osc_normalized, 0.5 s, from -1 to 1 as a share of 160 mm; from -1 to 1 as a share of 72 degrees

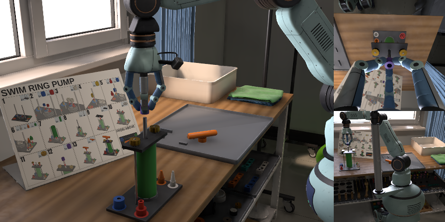R 459 299 265, -1 0 -100, 63 78 -1, 16, tips 0 -16 146, 14 8 146, -14 8 147. Base. Camera 119 1156 565, 30 -90 -32, -95 -31 0

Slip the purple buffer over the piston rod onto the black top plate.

[0.002, -0.006, -0.064, 0.000, 0.000, 0.000, 0.99, 0.000, 0.000, 0.000, 0.000, 0.000, 0.000, 0.000, 0.000, 0.000, 0.000, 0.000, 0.000]
